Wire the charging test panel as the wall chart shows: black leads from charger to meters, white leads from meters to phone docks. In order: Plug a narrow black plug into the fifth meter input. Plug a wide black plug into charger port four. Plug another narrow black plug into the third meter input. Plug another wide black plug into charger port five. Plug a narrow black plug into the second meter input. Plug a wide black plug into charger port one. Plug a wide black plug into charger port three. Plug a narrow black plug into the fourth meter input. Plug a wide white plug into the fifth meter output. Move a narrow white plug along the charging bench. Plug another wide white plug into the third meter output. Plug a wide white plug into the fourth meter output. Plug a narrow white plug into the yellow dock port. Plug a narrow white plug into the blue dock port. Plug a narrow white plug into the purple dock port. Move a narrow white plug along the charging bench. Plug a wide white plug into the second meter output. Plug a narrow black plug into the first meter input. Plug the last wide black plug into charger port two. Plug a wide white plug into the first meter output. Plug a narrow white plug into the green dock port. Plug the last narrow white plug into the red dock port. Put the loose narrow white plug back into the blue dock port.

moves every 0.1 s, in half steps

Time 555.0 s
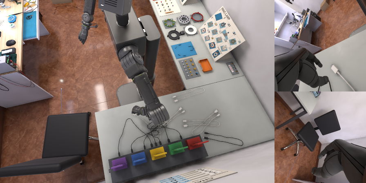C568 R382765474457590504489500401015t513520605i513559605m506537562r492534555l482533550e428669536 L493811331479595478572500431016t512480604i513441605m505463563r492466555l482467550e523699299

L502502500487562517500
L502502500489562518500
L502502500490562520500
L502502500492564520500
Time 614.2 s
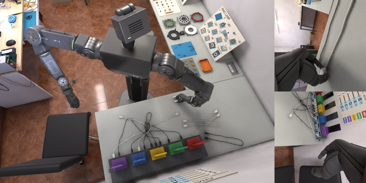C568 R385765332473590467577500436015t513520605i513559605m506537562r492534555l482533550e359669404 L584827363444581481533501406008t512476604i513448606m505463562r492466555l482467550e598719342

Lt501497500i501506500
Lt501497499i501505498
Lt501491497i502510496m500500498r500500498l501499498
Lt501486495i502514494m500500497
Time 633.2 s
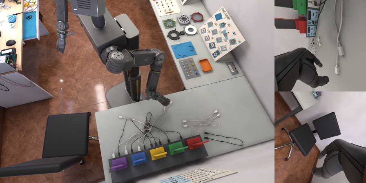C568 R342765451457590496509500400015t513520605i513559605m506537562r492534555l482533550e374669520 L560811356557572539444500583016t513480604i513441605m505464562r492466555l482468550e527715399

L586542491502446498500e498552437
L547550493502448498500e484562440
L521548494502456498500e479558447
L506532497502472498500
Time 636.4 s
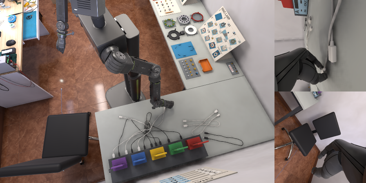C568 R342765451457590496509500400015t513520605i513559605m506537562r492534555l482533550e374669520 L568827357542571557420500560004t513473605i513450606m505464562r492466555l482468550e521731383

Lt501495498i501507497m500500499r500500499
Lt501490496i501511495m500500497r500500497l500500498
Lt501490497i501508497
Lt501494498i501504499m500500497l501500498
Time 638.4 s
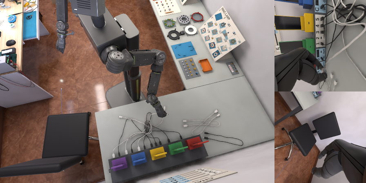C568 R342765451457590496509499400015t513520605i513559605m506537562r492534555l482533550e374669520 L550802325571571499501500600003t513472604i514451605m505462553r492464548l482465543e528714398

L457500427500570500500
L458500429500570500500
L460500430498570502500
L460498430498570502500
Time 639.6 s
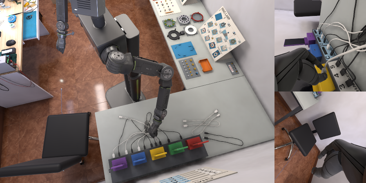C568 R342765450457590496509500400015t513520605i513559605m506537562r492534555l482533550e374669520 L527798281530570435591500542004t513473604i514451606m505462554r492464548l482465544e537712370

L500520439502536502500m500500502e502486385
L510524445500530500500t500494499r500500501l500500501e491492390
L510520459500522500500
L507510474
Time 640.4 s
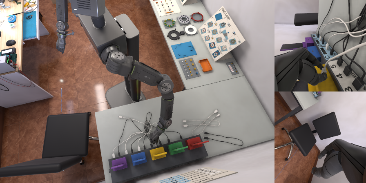C568 R342765450457590496509500400015t513520605i513559605m506537562r492534555l482533550e374669520 L528802272517571431597500525004t513473604i514451606m505462555r492464549l482466545e536710349

hold
L501502496497498507500
L502502491492498514500e491512485
L502502487492498514500e490512480
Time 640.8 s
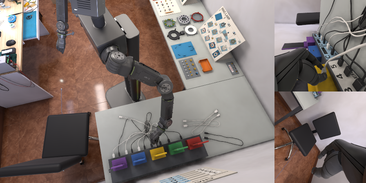C568 R342765450457590496509500400015t513520605i513559605m506537562r492534555l482533550e374669520 L528803271515570430597505525004t513473604i514451606m505462555r492464549l482466545e536711348

L501502485e491506477
L499502486e494502479
L498502488e494500481
L500502490e495498483
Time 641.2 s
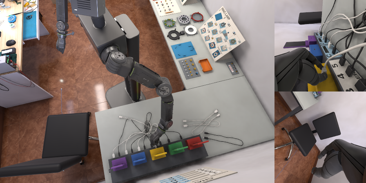C568 R342765450457590496509500400015t513520605i513559605m506537562r492534555l482533550e374669520 L528803269513569429596508525003t514473604i514451606m505462555r492464549l482466545e534712344

Li500506498e497498486
Lt500493498i500507497
L501500496t500492498i501508497m500500499r500500499l501500499
Lt500491498i502509497m500500498
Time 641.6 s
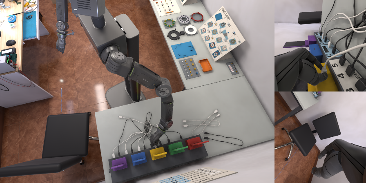C568 R342765450457590496509500400015t513520605i513559605m506537562r492534555l482533550e374669520 L528803269513569429596507525003t514472604i513451605m505462555r492464549l482466544e534712343

L501500496t500489497i502510496r499500498
Lt500488497i502512496l500499499
Lt500485495i502515494
L501498496t501475489i504524487
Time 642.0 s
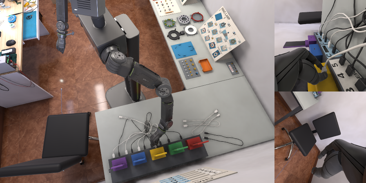C568 R342765451457590496509500400015t513520605i513559605m506537562r492534555l482533550e374669520 L528803269513569429596507526002t515472604i514451605m505462553r491464547l482465543e534711343

L504498497t502470485i506530482
Lt502470484e500494490
L503500495t502469484i506530482
L503500493
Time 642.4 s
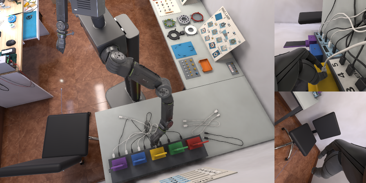C568 R342765450457590496509500400015t513520605i513559605m506537562r492534555l482533550e374669520 L529803269513569429596508525001t514471604i514452605m505462553r491464547l482465543e534711342

L503500493502502498500t502470484m500500499r500499499e497494482
L504500491e496492480
L504500489501504496500e495492476
L505502485e494496479
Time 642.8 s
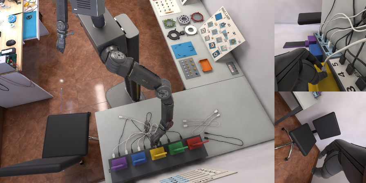C568 R342765451457590496509499400015t513520605i513559605m506537562r492534555l482533550e374669520 L529802269513570429597506524001t515470604i514452605m505462553r491464547l482465543e534709339

L505502483499504496500e492496479
L506502480499504496500e491498477
L508502480501504494500e491496475
L510504478e489494476
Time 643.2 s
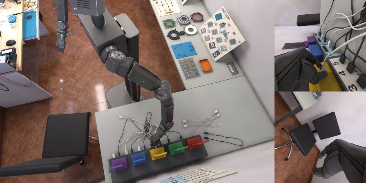C568 R341765451457590495509499400015t513520605i513559605m506537562r492534555l482533550e374669520 L529802268513569429598504521000t516470603i514451605m505462552r491464547l482465543e533708336

L510504478501504496500t499472485i506532481
L508504478t501471485
hold
hold
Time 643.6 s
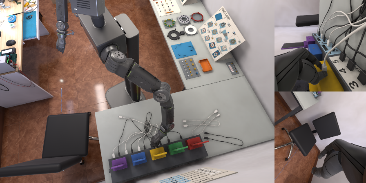C568 R342765451457590496509499400015t513520605i513559605m506537562r492534555l482533550e374668520 L530802266512569429598502520000t516469603i514450605m505462552r491464547l482465543e532708333

hold
hold
hold
Lt501473486i506531482
L501504496t500486495i502516494
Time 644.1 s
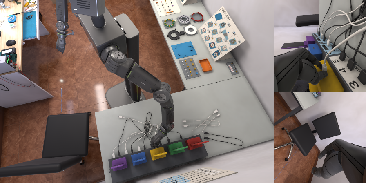C568 R342765451457590496509499400015t513520605i513559605m506537562r492534555l482533550e374669520 L530802266513569429598502520000t516469603i514451605m505462552r491464547l482465543e532708333

L502504498t500500499i500500501
Lt500501500i500499500
L502502498t500502500i501499500
Lt500502500i501499499
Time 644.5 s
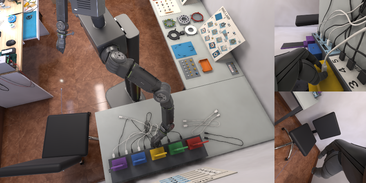C568 R342765450457590496509500400015t513520605i513559605m506537562r492534555l482533550e374669520 L530803265513569429598502520004t516471603i513448606m505462552r491464547l482465543e532708334

Lt500503500i500498499
Lt498505500i499496499m500500502r500500501l500500502
L498500502t498505501m500502506r500502505l500502504
L496502509500498498500t497503501i499498500m500501507r500501504l501503504
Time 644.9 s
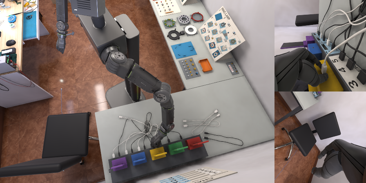C568 R342765450457590496509500400015t513520605i513559605m506537562r492534555l482533550e374669520 L530803265513569429598502520009t515475603i513444605m505463554r491464548l482465545e532708334

L495504517497496496500m500500506r500502505l501502504
L494504522497494496500r500500503l500500502
L492504524495494497500m500500502l500500502
L492504524497494496500m500500502r500500502
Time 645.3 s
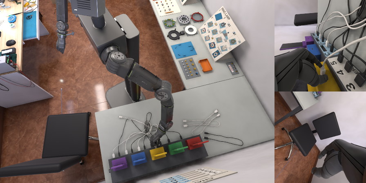C568 R342765450457590496509500400015t513520605i513559605m506537562r492534555l482533550e374669520 L529803268516568429597501523011t513477604i513444605m505463560r491465553l482467548e534707337

L492502522497496496500
L495502515m500500502l501500501
Lr500500501
hold
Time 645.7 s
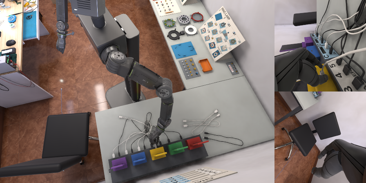C568 R342765450457590496509500400015t513520605i513559605m506537562r492534555l482533550e374669520 L528804271519567428597499525011t513477604i513444605m506464562r491466555l482467550e535707340

Lr500501501
hold
Lt500498500i500502500
L500496500498498500500t500496500i501505500
L500494502
L500494502t499496500i500505500
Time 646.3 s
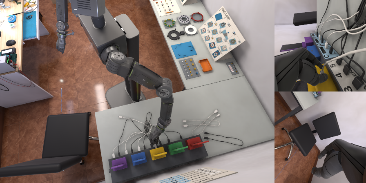C568 R342765450457590496509500400015t513520605i513559605m506537562r492534555l482533550e374669520 L528804271519567428597500525006t513474604i513447605m505464563r491467556l482467550e535707341

Lt500497500i500505500
Lt500497500i500505500
Lt500496500
Lt500496499i501505498m500500499r500500499
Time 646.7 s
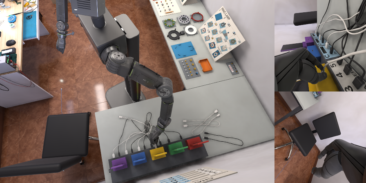C568 R342765450457590496509500400015t513520605i513559605m506537562r492534555l482533550e374669520 L528803272519566428597500525000t513470604i513452606m505464563r491467556l482467550e536707341

Lt501489496i502512495m500500498r500500498l500500498
Lm500500497r500500497
Lt501487495i502513495
Lt502484494i503516493m500500497r500500498l501500498
Lt502483493i503517492m500500497r500500498
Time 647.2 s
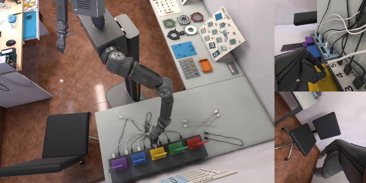C568 R342765450457590496509500400015t513520605i513559605m506537562r492534555l482533550e374669520 L528803271519566428597500525000t513468603i514454605m506464560r491467553l482467548e536707341

Lr500500498l501499498
Lt502485494i503516493m500500497r500500498l500500498
Lt500492497i500510496r500500498
Lt500495498i500506498m500500497r500500498l500500498
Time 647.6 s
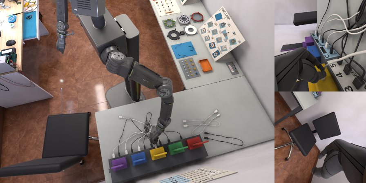C568 R342765450457590496509500400015t513520605i513559605m506537562r492534555l482533550e374669520 L528803271519567428597500525000t513468604i514454605m506463556r492467550l482467545e536707341

Lr500499498
Lt501495499m500499498l500499499
Lm500499500
Lr500499500l500499500
hold
Lt501496498i501505498r500499500
Li501505499m500500501l500500501
Lt501497499i501504499r500500501
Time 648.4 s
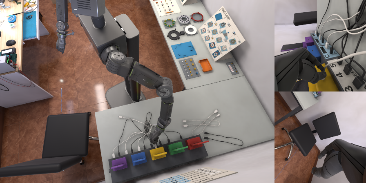C568 R342765450457590496509500400015t513520605i513559605m506537562r492534555l482533550e374669520 L528803271519566428597500525000t513468604i514454605m506462555r492465549l482466544e536707341

L500498500t500497499i500503499m500500501
L498496500t500502500i499498499m500501504r500500503l500500501
Lt500507500i499492500r500500503l501501504
L498496500t500508501i499490501
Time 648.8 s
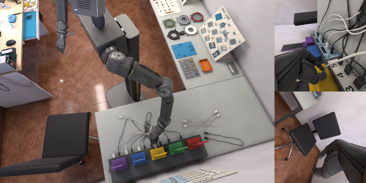C568 R342765450457590496509500400015t513520605i513559605m506537562r492534555l482533550e374669520 L528803271519566428597500525000t513471604i514452605m506463558r492465551l482466546e536707341

Lt500507501i499492501m500500502r500500502
Lm500500502r500500502l500501502
Ll500500501
Lm500500502r500500502l500500501
L500502502
L500506502r500501501
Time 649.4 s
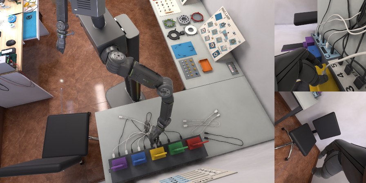C568 R342765450457590496509500400015t513520605i513559605m506537562r492534555l482533550e374669520 L528802272519566428597500525011t513477605i513444606m506463561r492465554l482467550e536706341

L500508502
hold
hold
hold
L504498499500502500500t500496500i500504500
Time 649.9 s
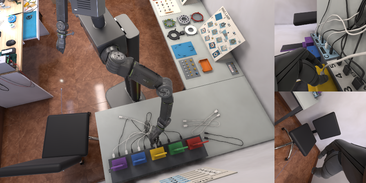C568 R342765450457590496509500400015t513520605i513559605m506537562r492534555l482533550e374669520 L528804272519566428597500525011t513478605i513444606m506463562r492466555l482467550e536707341

L506496497t500494500i501506500
Lt500494500i501506500
Lt500494500i501506500
Lt500497499i500504499
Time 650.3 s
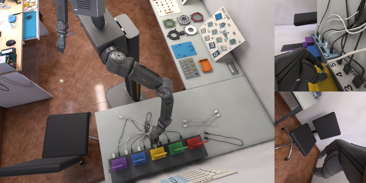C568 R342765450457590496509500400015t513520605i513559605m506537562r492534555l482533550e374669520 L529803271518566428597500524003t513472605i513450606m506463562r492466555l482467550e535707340

Lt501493497i501508497m500500499r500500499l500500499
Lm500500498r500500498l500500498
L502500500t500493498i501508497m500500497
Lt500492498i501508497r500500498l501500498
Li501509497m500500497r500500498l501500498
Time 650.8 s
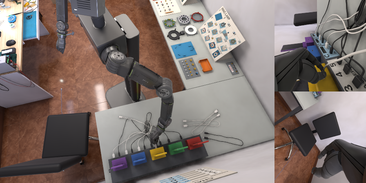C568 R342765450457590496509500400015t513520605i513559605m506537562r492534555l482533550e374669520 L529803271518566428597500524000t513468604i514453605m506463559r492466553l482467548e535707340

L500500498t501490497i502511497r500500498
L497500496t501491497i502510497m500500497r500500498l500500498
Lt501489496i502512495r500500498l500500498
Lm500500497r500500498
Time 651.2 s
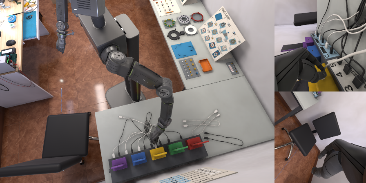C568 R342765450457590496509500400015t513520605i513559605m506537562r492534555l482533550e374669520 L529803271518566428597500524000t513468604i514454605m506463556r492466550l482467545e535707340

Lr500500498l500499498
L499500496m500500498r500499498
hold
hold
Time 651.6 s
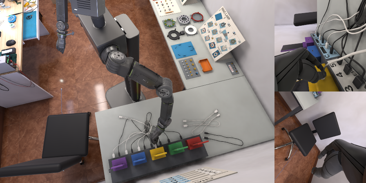C568 R342765450457590496509500400015t513520605i513559605m506537562r492534555l482533550e374669520 L528803271518567428597500524000t513468604i514454605m506463554r492466548l482466544e535707340

Lm500499499r499499499l500499499
L501498494
L500498490
L502498487
L503500483
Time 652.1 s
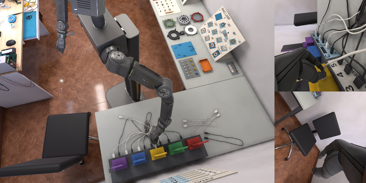C568 R342765451457590496509499400015t513520605i513559605m506537562r492534555l482533550e374669520 L528803271518567428597500524000t513468604i514454605m506462553r491465547l482465543e535707340

L504502481
L506502478t501488496i502513495r500499499
L508502476t501487496
Lt501487495i502514494
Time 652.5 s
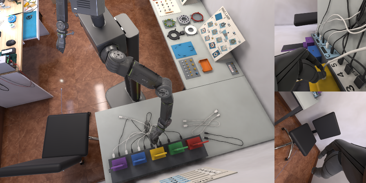C568 R341766451457590495509499400015t513520605i513559605m506537562r492534555l482533550e374669520 L528802271518567428597500524000t513467604i514454605m506462553r491464547l482465543e535707339

hold
Lt501489496i502512495
L508504476t501490497i502511496
hold
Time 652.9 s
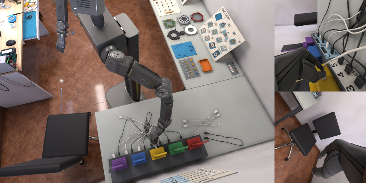C568 R341766451457590495509499400015t513520605i513559605m506537562r492534555l482533550e374668520 L528802271518567428597500524000t513467604i514454605m506462553r491464547l482465543e535707339

Lt501490496i502512495
L505502483
L504500487t500491497i501511496
L503500493t500490497i501512496
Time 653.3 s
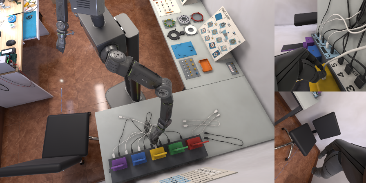C568 R342765451457590495509499400015t513520605i513559605m506537562r492534555l482533550e374668520 L528802271518567428597500524000t514467603i514454605m506462553r491464547l482465543e535707339

L502498500t500487495i502515494
L501498504i502514494e507500517
L500498508500500500500t500490496i502512495e508500521
L500498508t500492497i502510496
